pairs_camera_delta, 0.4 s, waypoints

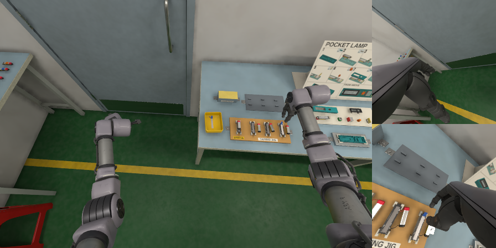R 511 -32 850, -3 76 65, 27 -62 74, 11, tips 15 28 124, 22 65 126, 5 44 74, -11 40 66, -27 37 59. L -356 13 886, -20 43 88, 60 76 -24, 96, tips 15 12 123, 26 -105 124, 5 -106 125, -16 -106 122, -40 -102 103. Base. Camera 1644, 0 -42 -91

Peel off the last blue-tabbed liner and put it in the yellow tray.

R: position x=+4 y=+2 z=+3 rotation rx=+0.1 ry=+0.1 rz=-0.1 grip=-1 thumb thumb_x=+0 thumb_y=+0 thumb_z=+0 index index_x=+0 index_y=+0 index_z=+0 middle middle_x=+0 middle_y=+0 middle_z=+0 ring ring_x=+0 ring_y=+0 ring_z=+0 little little_x=+0 little_y=+0 little_z=+0 | L: position x=+0 y=+0 z=+0 | base forward=+0 left=+0 turn_left=+0.0
